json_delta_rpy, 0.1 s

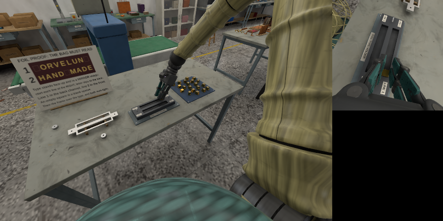R 694 -207 67, -10 49 -87, 98 21 0, 19. Base. Camera 126 -29 542, 65 -25 -72, -36 -93 0

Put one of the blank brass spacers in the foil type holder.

{"arm": {"position": {"x": 0.4, "y": -0.7, "z": -2.1}, "grip": 0.00}}
